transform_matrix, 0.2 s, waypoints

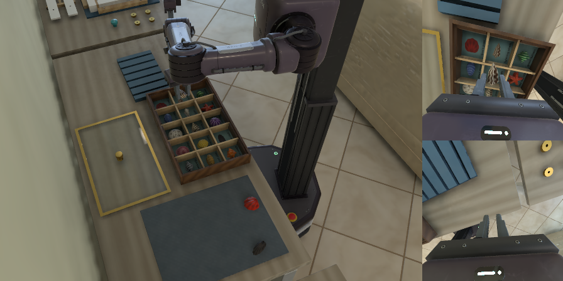R 410 -424 132, 0 0 -100, 0 -100 0, 16. L 388 -20 100, 0 1 -100, -92 -38 0, 28. Base. Camera 403 1069 1198, -7 -62 -79, -99 10 0
right matrix: 1.000 -0.001 0.001 0.410 -0.001 -1.000 0.002 -0.424 0.001 -0.002 -1.000 0.132; gripper: 0.016
left matrix: 0.380 -0.925 0.000 0.388 -0.925 -0.380 0.007 -0.020 -0.007 -0.002 -1.000 0.100; gripper: 0.028
base: 0.000 0.000 0.000

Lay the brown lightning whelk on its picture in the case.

right matrix: 1.000 -0.001 0.008 0.410 -0.001 -1.000 0.001 -0.423 0.008 -0.001 -1.000 0.132
left matrix: 0.265 -0.964 -0.002 0.389 -0.964 -0.265 0.000 -0.055 0.000 0.002 -1.000 0.083; gripper: 0.024
